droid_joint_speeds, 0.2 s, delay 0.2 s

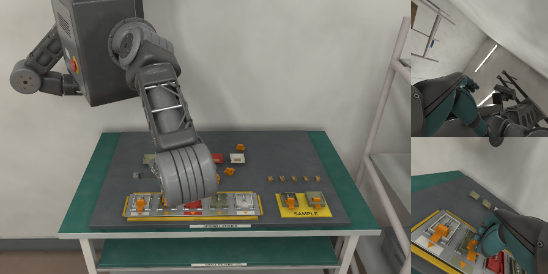R joints -32 70 -53 134 -17 -27 31, 96 -163 85, 0 0 -100, 49 87 0, 3, tips 15 37 124, 24 54 125, 6 55 125, -10 43 56. L joints -54 13 -7 138 155 -81 13, 146 147 518, -40 -20 90, -79 57 -22, 96, tips 15 12 123, 21 -106 124, 4 -106 125, -13 -107 122. Torso joints 566. Base. Camera -231 -990 873, 42 73 -54, 87 -50 0

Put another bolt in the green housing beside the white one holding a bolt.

[0.00, 0.00, 0.00, 0.00, 0.00, 0.00, 0.00, 1.00, 0.000, 0.000, 0.000, 0.000, 0.000, 0.000, 0.000, 0.000, 0.000, 0.000, 0.000, 0.000, 0.00, 0.00, 0.00, 0.00, 0.00, 0.00, 0.00, 0.00, 0.000, 0.000, 0.000, 0.000, 0.000, 0.000, 0.000, 0.000, 0.000, 0.000, 0.000, 0.000, 0.000, 0.000, 0.000, 0.00]
